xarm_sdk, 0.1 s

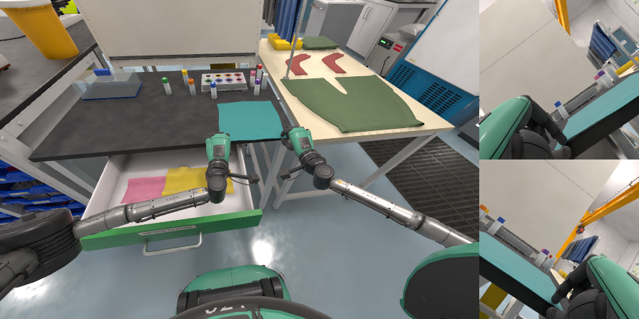R 573 -248 825, 76 8 -65, 64 4 76, 0, tips 15 36 124, 16 56 126, 6 44 74, -10 40 66, -21 39 60. L 571 -27 826, 77 -10 -64, -63 5 -77, 0, tips 16 -38 124, 17 -55 125, 7 -44 73, -10 -40 65, -21 -39 59. Base. Head -8 42. Camera 154 -12 1249, 61 -10 -78, -14 -99 2
right.set_servo_cartesian([572.6, -248.5, 825.3, 130.2, -1.3, 95.2])
right.set_gripper_position(0)
right.move_thumb(15.3, 36.0, 124.4)
right.move_index(16.3, 56.4, 125.8)
right.move_middle(6.2, 43.7, 74.3)
right.move_ring(-9.7, 40.1, 66.3)
right.move_little(-21.3, 39.0, 59.8)
left.set_servo_cartesian([571.1, -26.7, 825.9, -129.5, -1.2, -96.1])
left.set_gripper_position(0)
left.move_thumb(15.5, -37.7, 123.8)
left.move_index(16.7, -54.8, 125.0)
left.move_middle(6.5, -43.5, 73.4)
left.move_ring(-9.7, -40.0, 65.0)
left.move_little(-21.4, -39.0, 58.8)
base.move(0.0, 0.0, 0.0)
head.move(-7.9, 42.0)

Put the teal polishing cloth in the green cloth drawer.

right.set_servo_cartesian([571.2, -248.4, 826.1, 130.2, -1.2, 95.2])
right.move_thumb(15.2, 39.9, 124.4)
right.move_index(17.3, 50.6, 125.4)
right.move_middle(6.0, 44.0, 73.8)
right.move_ring(-9.8, 39.5, 65.8)
right.move_little(-20.6, 39.1, 60.0)
left.set_servo_cartesian([570.5, -27.1, 825.5, -129.5, -1.1, -96.1])
left.move_thumb(15.0, -39.4, 124.4)
left.move_index(16.1, -51.2, 125.8)
left.move_middle(5.5, -43.5, 74.3)
left.move_ring(-10.2, -40.0, 66.2)
left.move_little(-20.3, -39.0, 59.7)
base.move(-0.2, 0.0, 0.0)
